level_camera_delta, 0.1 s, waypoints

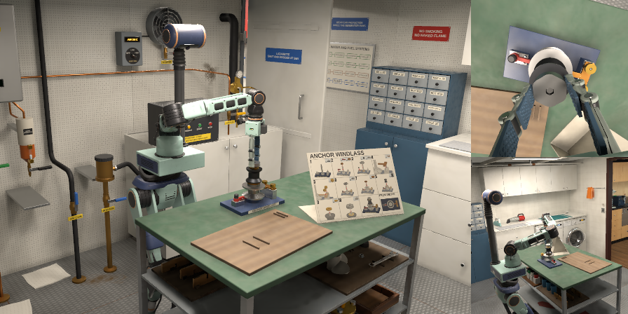R 97 571 1935, 1 100 -1, 36 1 93, 52. Base. Camera 1640, 1 28 96, 100 -3 0

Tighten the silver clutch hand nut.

R501500501501569499490 B500500500
